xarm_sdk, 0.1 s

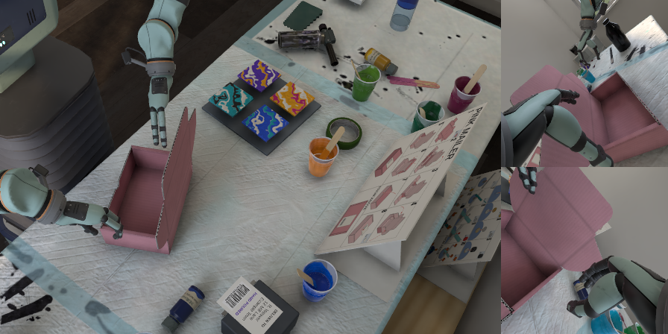R 483 -235 162, 19 9 -98, 89 41 21, 34, tips 13 16 105, 18 62 105, 3 62 105. L 426 41 168, 12 -18 -98, -57 79 -22, 81, tips 13 12 103, 20 -107 94, 3 -108 100. Base. Camera 928 -533 1089, -24 52 -82, 88 48 5
right.set_servo_cartesian([483.2, -235.1, 161.8, 168.0, -0.1, 114.8])
right.set_gripper_position(359)
right.move_thumb(12.9, 15.7, 104.7)
right.move_index(17.9, 62.5, 105.2)
right.move_middle(3.4, 62.3, 105.2)
left.set_servo_cartesian([426.4, 40.7, 168.0, -167.5, -0.2, -144.4])
left.set_gripper_position(850)
left.move_thumb(12.7, 12.0, 102.7)
left.move_index(20.4, -107.5, 94.3)
left.move_middle(3.3, -107.7, 100.5)
base.move(0.0, 0.0, 0.0)

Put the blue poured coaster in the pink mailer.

right.set_servo_cartesian([482.7, -234.1, 162.3, 168.0, 0.0, 114.8])
right.set_gripper_position(355)
right.move_thumb(12.9, 16.0, 104.6)
right.move_index(17.8, 62.3, 105.2)
right.move_middle(4.1, 62.2, 104.6)
left.set_servo_cartesian([408.2, 88.8, 168.7, -168.2, -0.5, -143.4])
left.move_thumb(12.4, 11.7, 102.7)
left.move_index(20.5, -107.7, 94.4)
left.move_middle(3.4, -108.4, 101.1)
base.move(0.0, 0.1, 0.0)
